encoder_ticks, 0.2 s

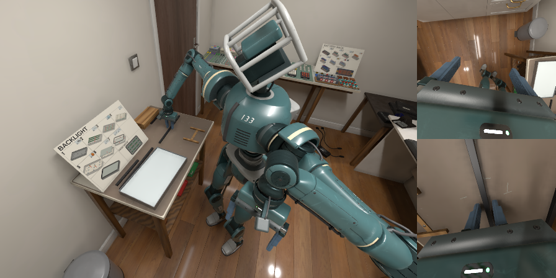R joints 43 100 -96 100 90 -37 -43, 203 -559 20, 0 0 -100, 68 -74 0, 26. L joints 110 84 -75 137 -76 109 -104, 302 330 386, 22 10 -97, 38 -92 0, 110. Torso joints 491. Base. Camera 512 431 884, -39 -61 -69, -87 49 5
2532,3185,954,3181,3068,1632,1554,26,3300,3004,1194,3602,1178,3287,862,110,491,0,0,2048

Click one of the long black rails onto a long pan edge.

2526,3177,947,3178,3052,1650,1570,26,3300,3005,1194,3602,1178,3288,862,110,491,0,0,2048
